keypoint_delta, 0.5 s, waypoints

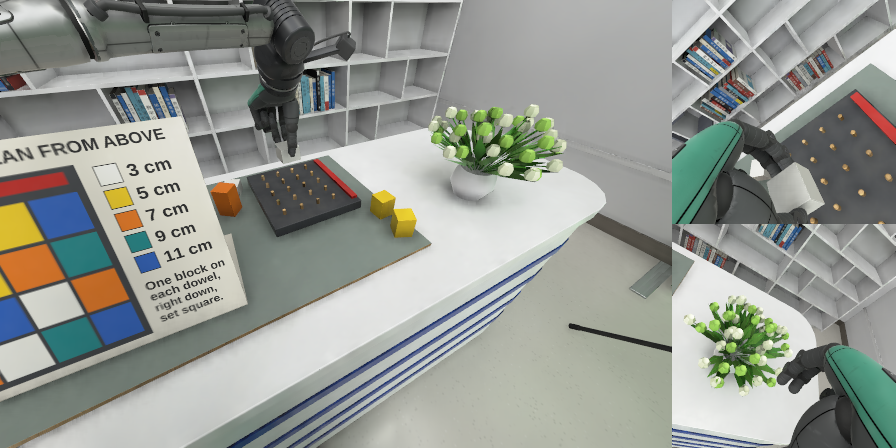R 467 -17 334, -1 100 -1, -20 1 98, 63, tips 15 8 125, 24 86 126, 6 85 125, -10 40 66, -21 39 59. L -102 211 483, 0 100 0, 49 0 -87, 35, tips 16 -22 124, 24 -72 125, 6 -72 125, -10 -43 56, -22 -42 51. Base. Head 0 22. Camera 385, 0 67 75, 100 0 0

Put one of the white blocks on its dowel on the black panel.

R500500500501500496499500505t500500500i500500500m500500500r500500499l501500499 L503579500493499514508499487t502480495i499509498m500510497r500500500l501500500 B500500500
